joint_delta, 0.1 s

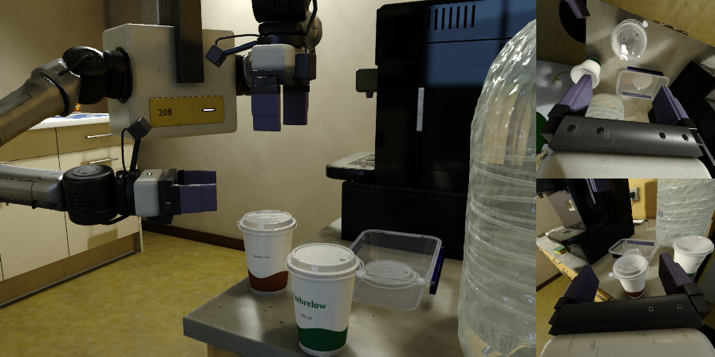R joints 43 59 -57 104 165 -22 80, 557 -209 928, 50 87 0, 87 -50 0, 94. L joints 99 -17 -89 30 96 -96 76, 628 -121 1033, 0 0 -100, -48 88 0, 94. Torso joints 252. Base. Camera 1168 -543 1086, -79 58 -20, 59 80 -2

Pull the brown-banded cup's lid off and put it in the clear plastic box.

R506503498506497504509500 L504500506499498494499500 T476 B500500500
